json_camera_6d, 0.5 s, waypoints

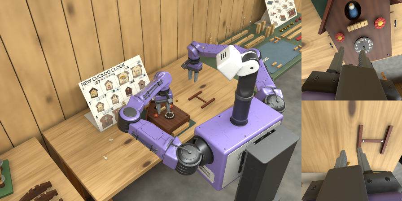R 261 -135 1799, 5 77 64, 80 36 -49, 29. L 69 52 1584, 5 76 64, 98 -16 11, 40. Base. Camera 2031, -5 -77 -64
{"right": {"position": [0.261, -0.135, 1.799], "rotation": [0.605, -0.529, 0.596, 0.795, 0.356, -0.491], "gripper": 0.029}, "left": {"position": [0.069, 0.052, 1.584], "rotation": [-0.185, -0.626, 0.758, 0.982, -0.155, 0.112], "gripper": 0.040}, "base": [0.000, 0.000, 0.000]}

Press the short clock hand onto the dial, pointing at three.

{"right": {"position": [0.261, -0.135, 1.798], "rotation": [0.605, -0.530, 0.595, 0.795, 0.356, -0.491], "gripper": 0.029}, "left": {"position": [-0.100, 0.129, 1.572], "rotation": [0.456, -0.588, 0.668, 0.889, 0.259, -0.378], "gripper": 0.040}, "base": [0.000, 0.000, 0.000]}
